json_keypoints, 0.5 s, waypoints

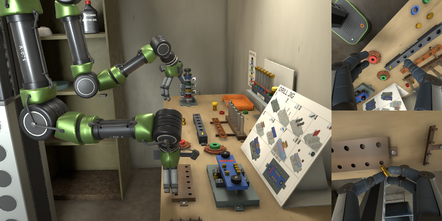R 433 -227 41, 0 0 -100, -5 -100 0, 3, tips 0 -11 129, 12 11 131, -12 6 130. L 482 297 201, 0 0 -100, 77 64 0, 78, tips 0 48 146, 12 -47 147, -12 -47 147. Base. Camera 410 -1038 531, 2 96 -29, 100 -3 -4
{"right": {"points": [432.5, -227.3, 160.8, 433.4, -215.8, 40.8, 432.3, -238.9, 40.8], "thumb": [0.0, -11.4, 129.0], "index": [11.5, 11.3, 131.0], "middle": [-11.5, 6.4, 129.6]}, "left": {"points": [481.3, 297.2, 320.7, 519.6, 328.3, 200.8, 444.1, 265.5, 200.6], "thumb": [0.0, 48.1, 145.7], "index": [11.5, -47.3, 146.6], "middle": [-11.5, -47.1, 146.5]}, "base": [0.0, 0.0, 0.000]}

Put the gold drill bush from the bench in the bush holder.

{"right": {"points": [432.4, -227.8, 134.5, 436.9, -219.2, 14.4, 428.7, -237.4, 14.5], "thumb": [0.0, -9.0, 127.9], "index": [11.5, 7.7, 129.9], "middle": [-11.5, 7.1, 129.5]}, "left": {"points": [481.4, 297.4, 320.7, 519.7, 328.8, 200.8, 443.8, 265.6, 200.6], "thumb": [0.0, 48.0, 145.8], "middle": [-11.5, -47.5, 146.5]}, "base": [-0.1, 0.1, 0.000]}
